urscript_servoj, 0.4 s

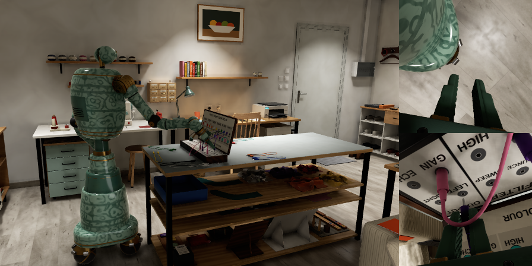R joints 30 20 70 69 21 -73 -12, 364 -739 891, 44 -45 -78, 70 71 -1, 11. L joints -13 10 -16 59 27 -60 26, 106 260 554, -19 0 -98, -1 100 0, 20. Torso joints 420. Base. Camera -1311 -1936 1404, 77 60 -20, 62 -79 1
servoj([0.5190, 0.3450, 1.2275, 1.2111, 0.3675, -1.2719, -0.2040]) # right
rq_move(230) # right
servoj([-0.2221, 0.1816, -0.2756, 1.0274, 0.4705, -1.0454, 0.4624]) # left
rq_move(209) # left
set_torso([0.420])
set_base([0.000, 0.000, 0.0000])

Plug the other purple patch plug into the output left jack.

servoj([0.5079, 0.3489, 1.2237, 1.1797, 0.3663, -1.2341, -0.2144]) # right
rq_move(254) # right
